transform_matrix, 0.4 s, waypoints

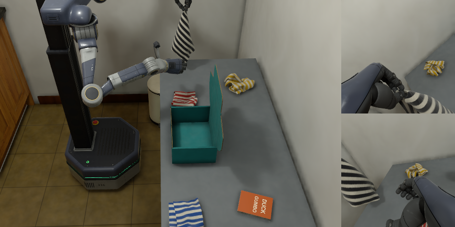R 490 -120 986, 0 82 -58, 100 0 0, 61, tips 15 9 124, 21 85 125, 4 85 125, -13 85 122, -28 88 109. L 551 101 1179, 25 -3 -97, -96 14 -25, 0, tips 16 -41 123, 21 -55 126, 4 -54 125, -12 -48 122, -28 -51 110. Base. Camera 448 -1612 2044, 1 72 -69, 100 -2 0
right matrix: 0.000 1.000 -0.003 0.490 0.578 0.003 0.816 -0.120 0.816 -0.002 -0.578 0.986; gripper: 0.061; thumb: 0.015 0.009 0.124; index: 0.021 0.085 0.125; middle: 0.004 0.085 0.125; ring: -0.013 0.085 0.122; little: -0.028 0.088 0.109
left matrix: -0.138 -0.959 0.249 0.551 -0.990 0.136 -0.028 0.101 -0.007 -0.250 -0.968 1.179; gripper: 0.000; thumb: 0.016 -0.041 0.123; index: 0.021 -0.055 0.126; middle: 0.004 -0.054 0.125; ring: -0.012 -0.048 0.122; little: -0.028 -0.051 0.110
base: 0.000 0.000 0.000

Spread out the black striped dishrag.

right matrix: 0.000 1.000 -0.004 0.490 0.578 0.003 0.816 -0.121 0.816 -0.002 -0.578 0.986; gripper: 0.062; middle: 0.004 0.084 0.125; little: -0.028 0.087 0.109
left matrix: -0.139 -0.959 0.249 0.551 -0.990 0.136 -0.028 0.100 -0.007 -0.250 -0.968 1.179; thumb: 0.017 -0.052 0.119; index: 0.021 -0.047 0.123; middle: 0.004 -0.051 0.124
